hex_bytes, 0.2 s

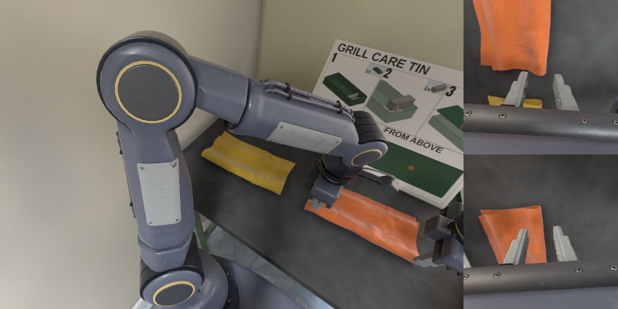R 396 482 140, 5 100 7, -56 9 -83, 36. L 210 482 264, 5 100 8, -56 9 -83, 36. Base. Head 35 50. Camera 1379, 0 77 64, 100 0 0

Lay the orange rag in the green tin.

80B7D093D7FB7F97B9AD47FE8149367FD7F67BAAB8800800800800800
